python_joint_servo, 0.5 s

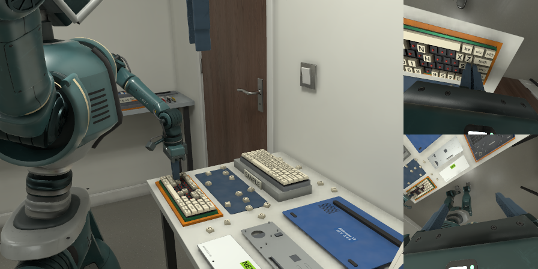R joints 161 49 -121 101 -43 108 -133, 328 -255 552, 0 0 -100, 0 -100 0, 110. L joints 31 85 -72 122 -118 59 59, 275 372 43, 0 0 -100, -26 96 0, 3. Torso joints 473. Base. Camera 275 -852 599, 8 94 -32, 99 -10 -6
right.servo_j([2.811, 0.851, -2.109, 1.761, -0.746, 1.893, -2.314])
right.gripper.move(0.110)
left.servo_j([0.548, 1.477, -1.255, 2.124, -2.067, 1.038, 1.036])
left.gripper.move(0.003)
torso.move(0.473)
base.move(0.000, 0.000, 0.000)

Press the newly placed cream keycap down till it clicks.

right.servo_j([2.812, 0.851, -2.109, 1.758, -0.745, 1.897, -2.315])
left.servo_j([0.550, 1.490, -1.249, 2.140, -2.059, 1.046, 1.037])
left.gripper.move(0.007)
torso.move(0.472)
